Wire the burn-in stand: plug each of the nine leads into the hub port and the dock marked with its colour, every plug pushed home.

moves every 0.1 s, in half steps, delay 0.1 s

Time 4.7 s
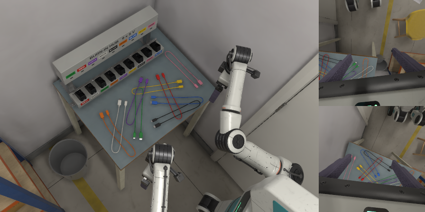C566 R598788397500600500444500417128e590747327 L529795308500600500443500418128e529741234

hold
R500496500 L500496500
R500482500e500482500 L500482500e500482500
R500466500e500464500 L500466500e500464500
R500454500e500456500 L500454500e500456500
R500448500e503454502 L500446500e503454502
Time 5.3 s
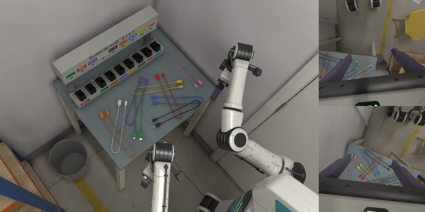C566 R598782397500600500444500417128e590741327 L529788308500600500444500417128e529734234

R500452500e502456501 L500452500e502456501
R500456500e500458500 L500458500e500458500
R500458500e500458500 L500460500e500460500
R500462500e500460500 L500462500e500460500
R500468500e498464499 L500466500e498462499
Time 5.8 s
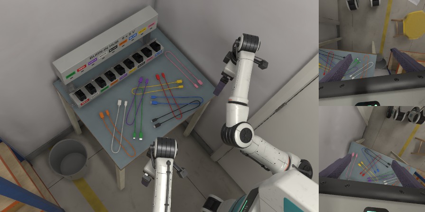C566 R598769397500600500443500418128e591729327 L529776308500600500443500418128e529723234

R500478500e495470497 L500478500e497468498
hold
hold
hold
hold
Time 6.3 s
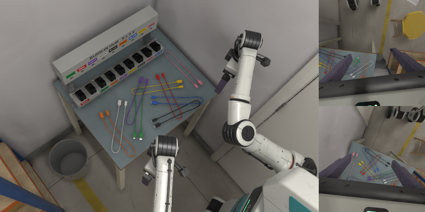C566 R598767397500600500444500417128e590725327 L529774308500600500444500417128e528719234

hold
R500500500 B500500503
B500500515
B500500533
R497498498 B500500549
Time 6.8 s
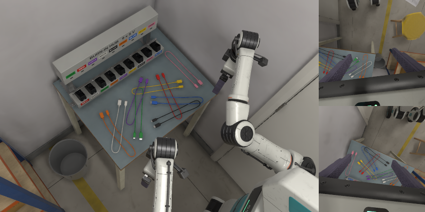C566 R591767396500600500447500415128e587725325 L526773303500600500447500415128e529719229

R495498496 L498500496 B500500557
B500500558
L500498500 B500500551
B500500536
B500500517
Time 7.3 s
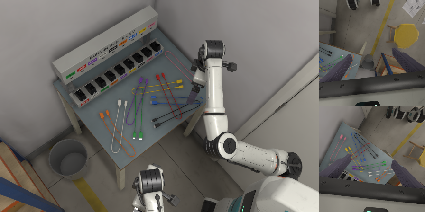C566 R563766384500600500465500406128e573725315 L517773281500600500465500406128e535719209

R503500503 B505500503
L501500504 B514500498
R500502503 B526500499
B537500500
B547500499
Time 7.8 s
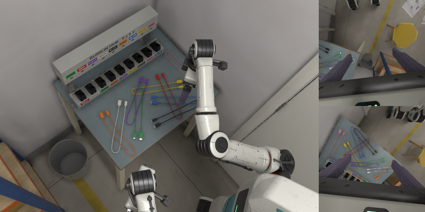C566 R554766388500600500465500406128e563725318 L508773285500600500465500406128e526719213

B555500499
B560500500
B563500500
B564500499
B564500499
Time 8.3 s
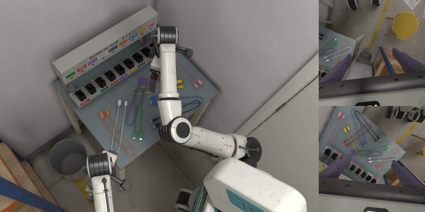C566 R523766399500600500465500406128e532725330 L477773296500600500465500406128e495719224

B560500499
B555500499
B547500500
B538500500
B528500500
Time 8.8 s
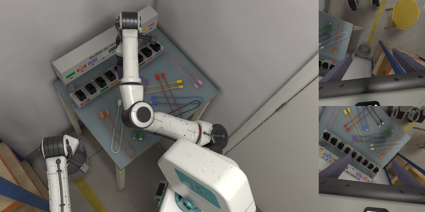C566 R496767410500600500465500406128e506725340 L450774307500600500465500406128e468719235

B516500500
hold
hold
hold
hold
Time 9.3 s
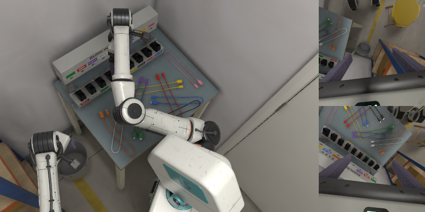C566 R493766411500600500465500406128e502725341 L447773308500600500465500406128e464719236

hold
hold
hold
E496501
E481504
E461508
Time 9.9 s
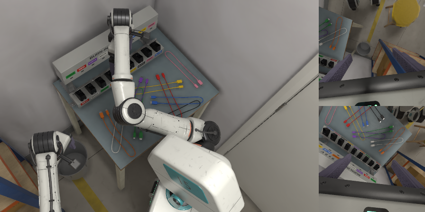C566 R493766411500600500465500406128e502725341 L447773308500600500465500406128e464719236

E451510
E460508
hold
hold
hold
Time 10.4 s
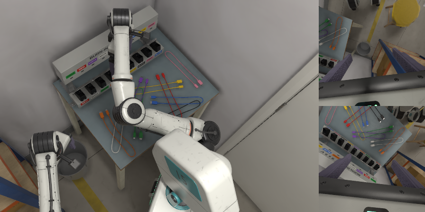C566 R493766411500600500465500406128e502725341 L447773308500600500465500406128e464719236

hold
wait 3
R502500501
R503500502
R508502506501500498500
R513502509503502495500
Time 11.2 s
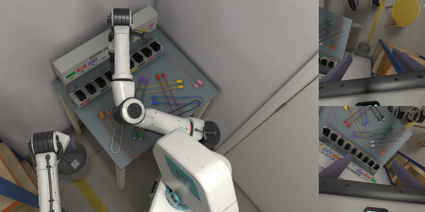C566 R494767412500600500465501406128e502725341 L447773308500600500465500406128e464719236

R519504511505502493500e494514505
R524504515505502493500e493518507
R529504518506502492500e493516510
R535502520507502490500e492518511
R539502521505502489500e492522511
